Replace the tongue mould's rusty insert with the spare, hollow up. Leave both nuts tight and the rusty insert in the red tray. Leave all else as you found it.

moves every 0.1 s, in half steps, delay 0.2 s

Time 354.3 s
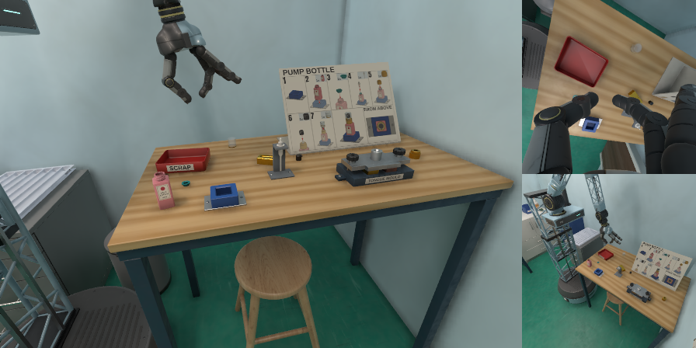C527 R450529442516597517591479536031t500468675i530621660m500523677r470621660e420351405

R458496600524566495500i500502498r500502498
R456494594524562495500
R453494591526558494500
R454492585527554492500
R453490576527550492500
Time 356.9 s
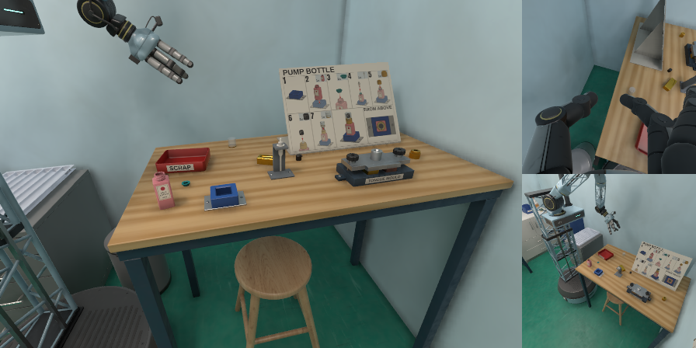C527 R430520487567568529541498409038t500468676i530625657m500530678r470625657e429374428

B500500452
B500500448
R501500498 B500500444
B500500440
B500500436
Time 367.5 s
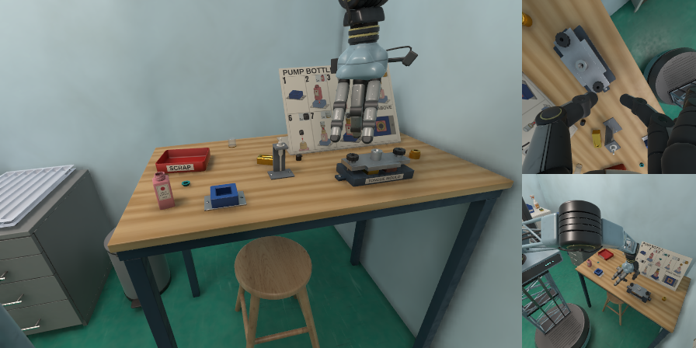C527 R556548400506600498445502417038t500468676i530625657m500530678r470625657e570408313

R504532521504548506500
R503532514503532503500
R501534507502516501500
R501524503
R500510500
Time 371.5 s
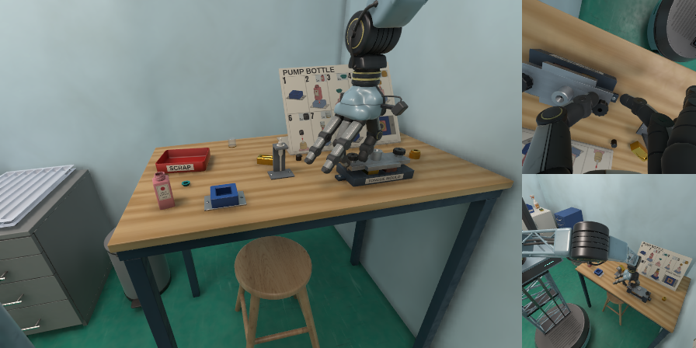C527 R556567403500600500413500451040t500466676i530625657m500530678r470625657e570420318

R445498507
R451500477t500505499
R472500453t500505499
R495498439t500506498
R528498443
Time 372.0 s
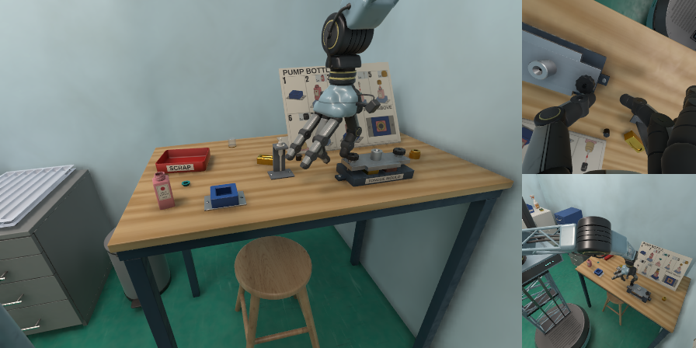C527 R543567404500600500414500450039t500467676i530625657m500530678r470625657e566418322

R551500461
R559500494t500498501
R552500522t500497501
R526500546t500496501
R498500558t500495501
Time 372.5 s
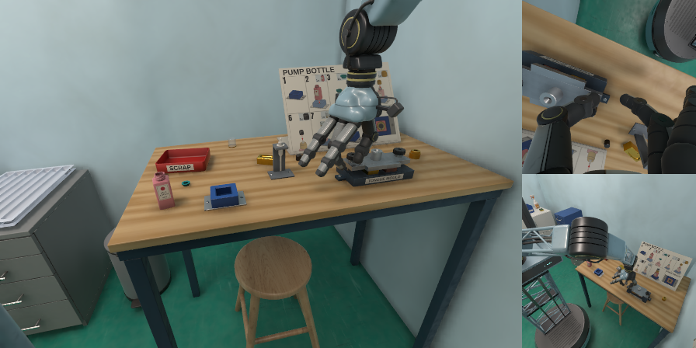C527 R555567397500600500413500450034t500472675i530625657m500530678r470625657e571418315

R467498558t500496501
R449498539
R446498505t500503500
R451500477t500504500
R472500453t500505499
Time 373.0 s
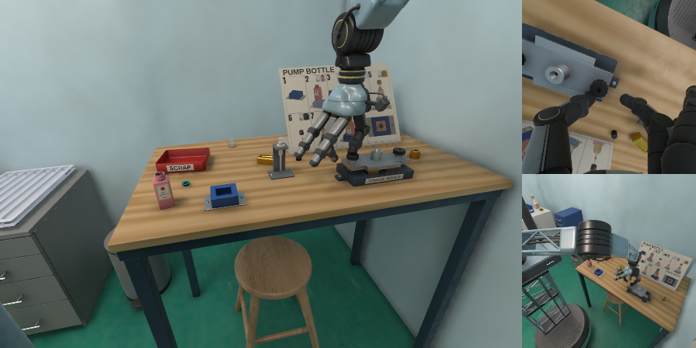C527 R548567408500600500413500450042t500464677i530625657m500530678r470625657e566420323

R495500439t500506499
R528498443t500504499
R552498459
R560500491t500497501
R553502522t500496501
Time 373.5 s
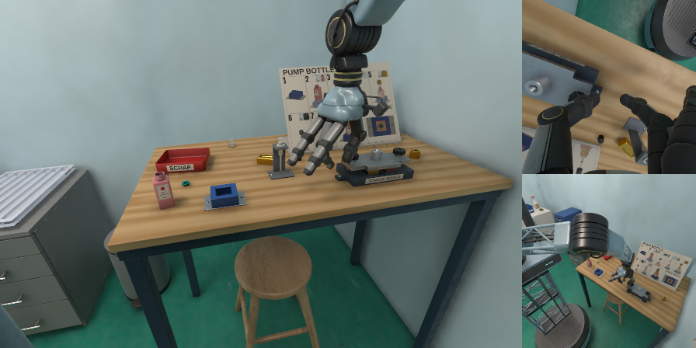C527 R549566396500600501414501450033t500473675i530625657m500530678r470625657e569415316

R535500551t500496501
R517500563t500496501
R503500545t500496501
Rt500498500
Rt500499500
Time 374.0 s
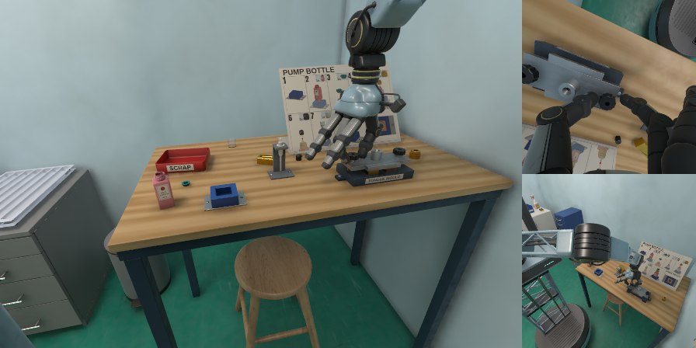C527 R557567406500600500413499450038t500468676i530625657m500530678r470625657e570422319

Rt500501500
R493500501
R468500510
R445498512
R440498499
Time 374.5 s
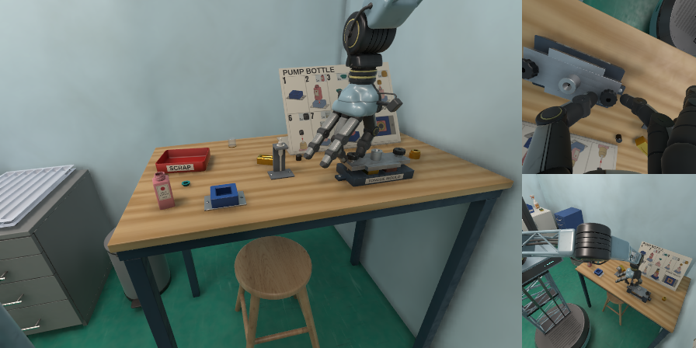C527 R554567407500600500413500450038t500468676i530625657m500530678r470625657e569422320

R447500476t500503499
R471500451
R497498440t500504499
R528500443t500502499
R551500461
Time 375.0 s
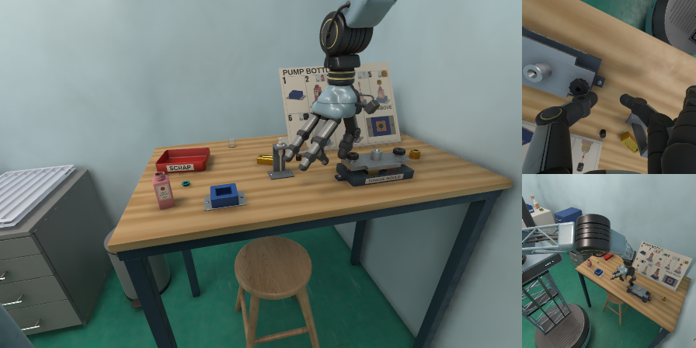C527 R544567400500600500414501450036t500470675i530625657m500530678r470625657e567416321

R560502492t500497500
R552502522t500496501
R526500546t500496501
R499498558t500495501
R469498554t500496501
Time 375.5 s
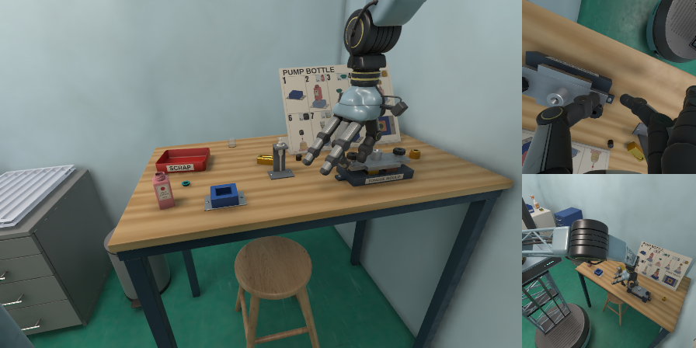C527 R556567400500600500413500451036t500470675i530625657m500530678r470625657e571419316

R450500537
R445500507t500503500
R451498477t500505500
R471498451t500506499
R494500437t500507499
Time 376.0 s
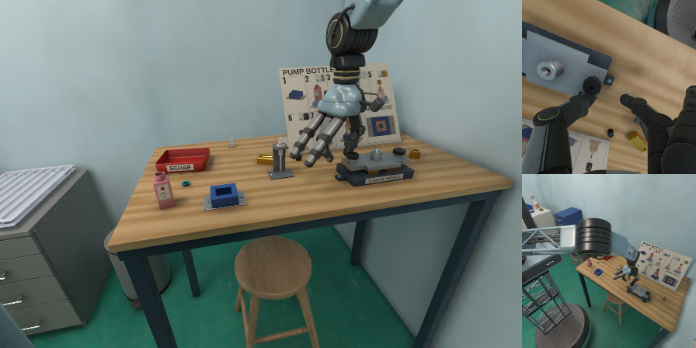C527 R545567406500600500413500450043t500463677i530625657m500530678r470625657e566419323

R529500441t500505499
R556500459
R569502490499502502500t500498501
R565502521t500496501
R534500549
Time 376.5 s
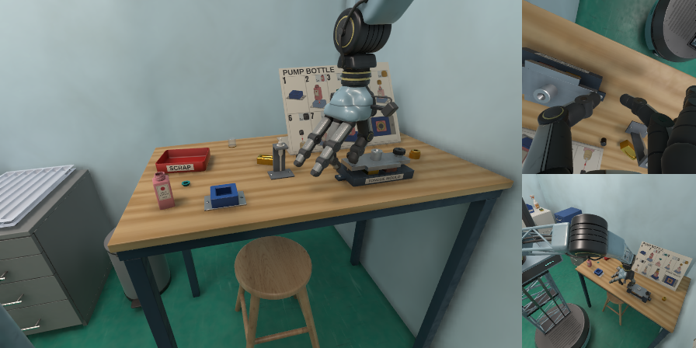C527 R553567396500600500413500450034t500472675i530625657m500530678r470625657e571416315

R505498561t500497500
R493498543
hold
R501500498
hold
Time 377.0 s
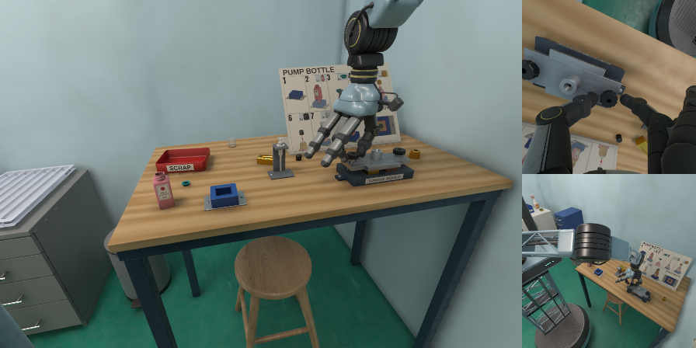C527 R557567406499600500413499450038t500468676i530625657m500530678r470625657e570422319

Rt500502500m500498500
R500500500500498500500t500505500m500495500
R501498498500496500500m500495500
Rt500505500m500495500
R500500500500492500500t500505500m500495500
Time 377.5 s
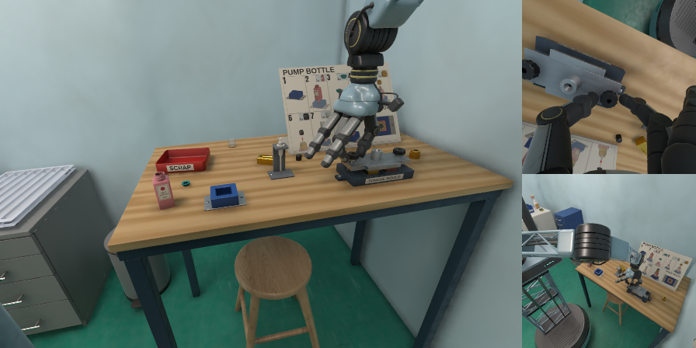C527 R557567406500600500414500449031t500471676i530625657m500526678r470625657e570422319

R500500500500462500500t500505500e512518488
R500500500500432500500t500503499i500499501m500494498r500498501
R500500500502420501500t500506498i500493506m500489496r500493506
R500500500502418501500t500508497m500485494r500493506
R500500500500418500500i500492506r500492506
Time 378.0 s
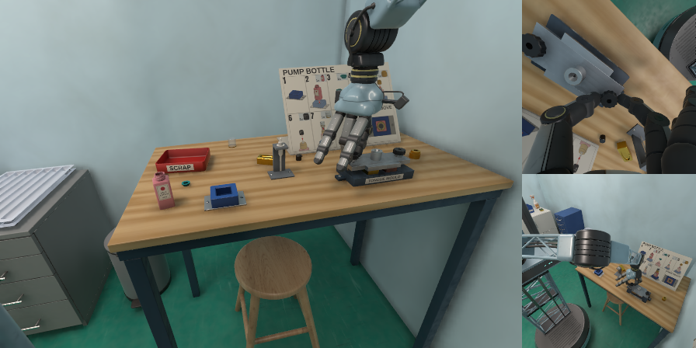C527 R557566406499600500443500418026t500474676i530623658m500524678r470622659e573426316

R500498500501418498500t500510497i500492506m500485495r500492506
R500498500501418498500i500492506r500492506
R500498500500418500500t500509497i500492505r500492505
R500500500500418500500i500492505r500492505
R500500500500418500500i500492505r500492505
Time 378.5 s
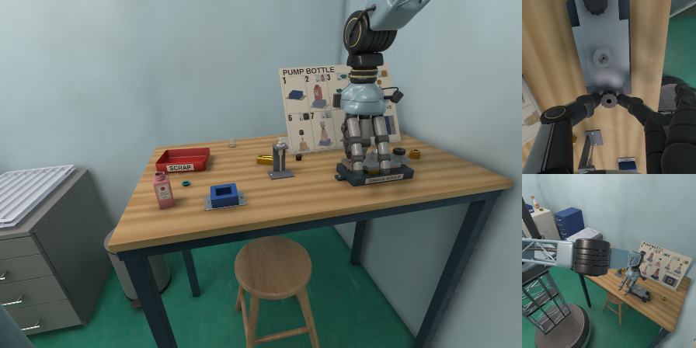C527 R557566406500600500519500402025t500475676i530611668m500523678r470610668e575430313

R498498499502418501500i500492505r500492505
R500500500502418501500i500492505r500492505
R501500498500420500500
R500500500500420500500
R500498500500418500500
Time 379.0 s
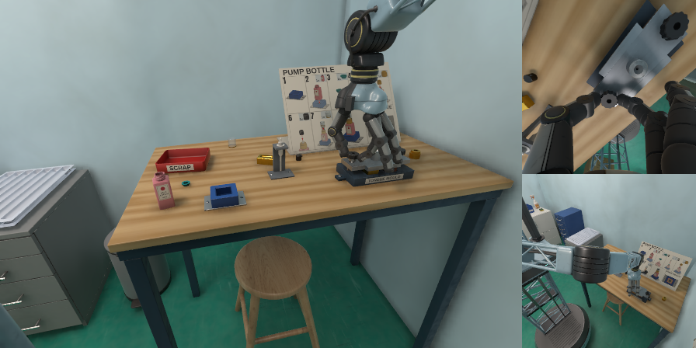C527 R557567406500600500583500444025t500475676i530599675m500523678r470599675e577434310

R501498498500418500500
R498500499500418500500i500501499r500500499
R498498499500424500500
R500486500500454500500
R500470500i500498500r500497501
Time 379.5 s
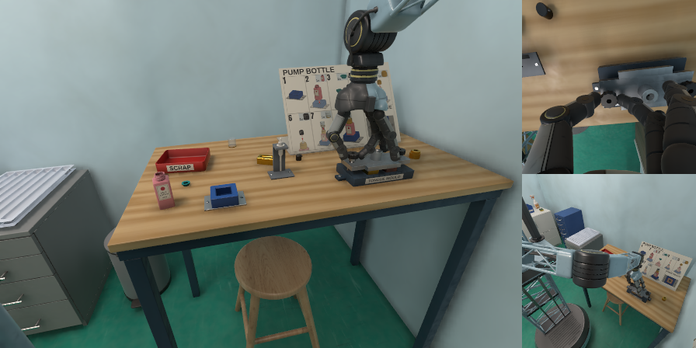C527 R557566406500600500599500517025t500475676i530598675m500523678r470597675e578437309

R495458502500510500500
R490454504500526500500i500497501
R484466508500544500500
R476484511500560500500
R470496515499572502500e465450546
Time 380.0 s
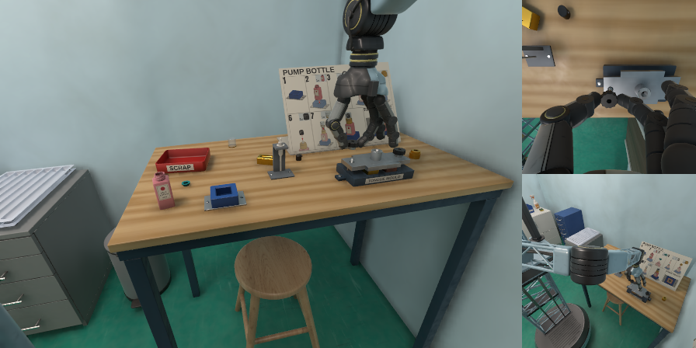C527 R555557407500600500600500505024t500475676i530596676m500523678r470595676e577430308

R466498518499580502500e443418569
R466498518498582499500e427408576
R468498515500580500500e431426566
R471496516500580500500e444452550
R470498515500580500500
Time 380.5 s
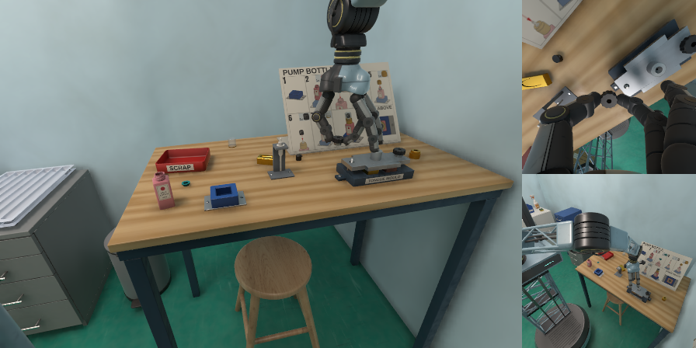C527 R546556412499600500577501436024t500475676i530595676m500523678r470594676e563412325

R467506517500580500500
R470518515498576499500
R472538514498566499500
R478564510500550500500
R487578505501532498500e477546538
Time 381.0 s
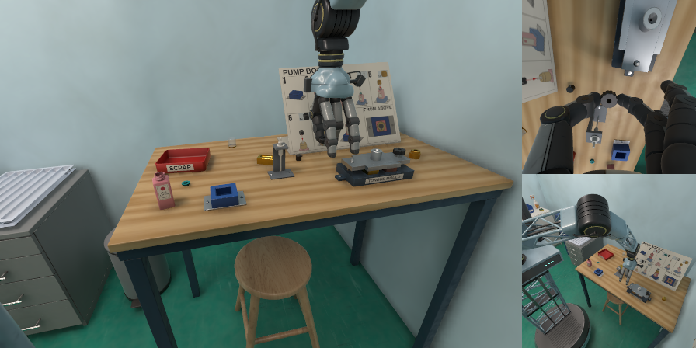C527 R538561416500600500515500401024t500475676i530595676m500523678r470594676e552410335

R495574502501514498500e483546530
R497558501e492542518
R501540498e499530508
R501524498500502500500t500506498m500491497e498516506
R498510499500504500500t500501500m500498500
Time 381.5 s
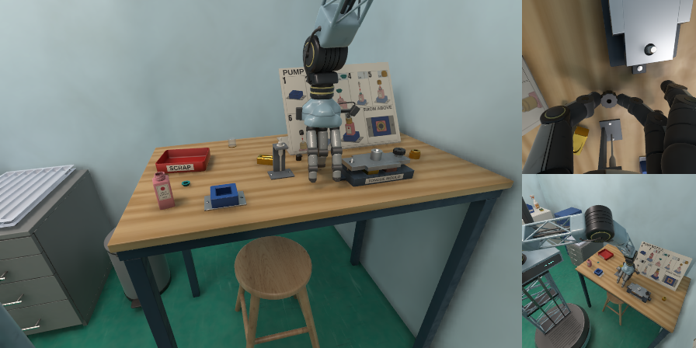C527 R536578417500600500500500400024t500475676i530595676m500523678r470594676e549421342

Rt500499500m500501500
hold
Rt500499500m500501500
Rt500499500
Rt500496500m500504500
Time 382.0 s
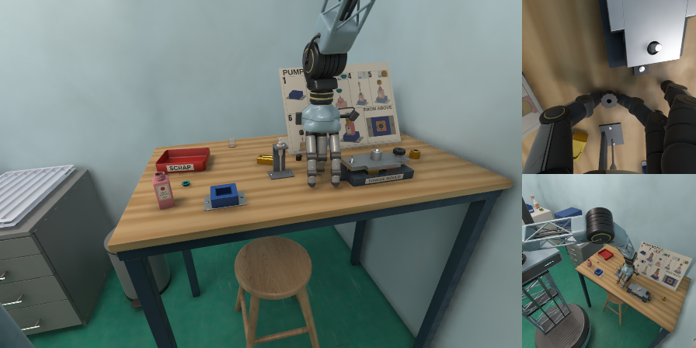C527 R536580417500600500498500400028t500473676i530595676m500525678r470594676e548422343

Rt500494500i500513493m500505500r500514493
Rt500496500i500517491r500517491
Ri500517490m500502500r500517490
R500494500i500516489r500516489
R500480500500502500500i500513490r500514490
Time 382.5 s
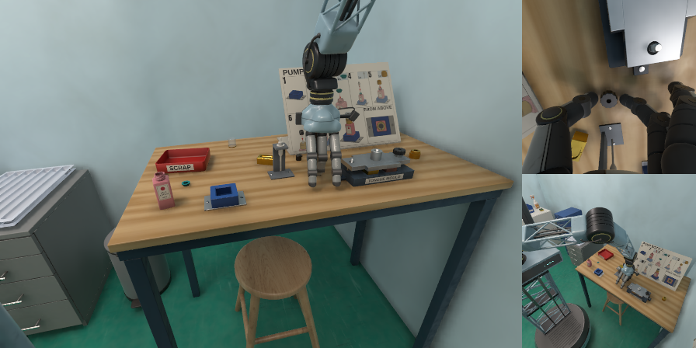C527 R536580417500600500498500400038t500468676i530610668m500529678r470609668e548422343

R503460499500504500500i500510492r500511492
R512436498500512500500
R521422496500524500500r500502498
R538430497500546500500
R554450495499564502500i500501499r500503497e503462484
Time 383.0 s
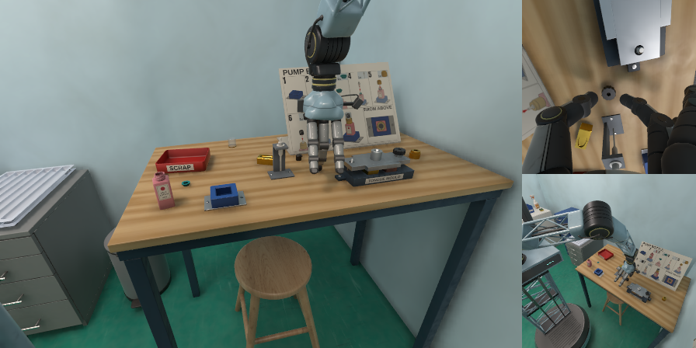C527 R538567417500600500488500401038t500468676i530624658m500529678r470623659e549412339

R567474496499578502500
R574490494500586500500
R577496493500588500500
R577496493500588500500
R577496493498588499500e497500503
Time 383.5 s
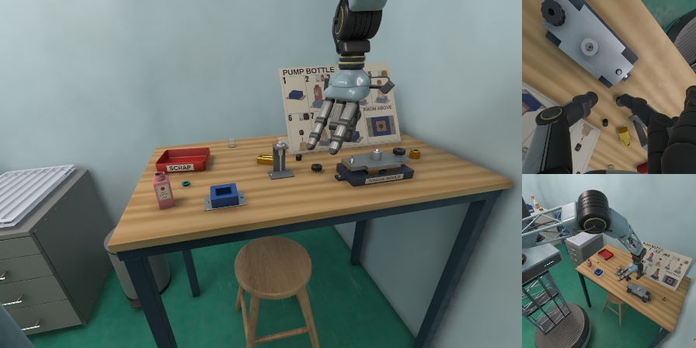C527 R556560415499600500424500435038t500468676i530624657m500529678r470622659e550406335

R576496495498590499500e495504507
R573496496501590498500e498506504
R575498492501588498500e499506502
R575496492500586500500e500512504
R570496494500580500500e504514502
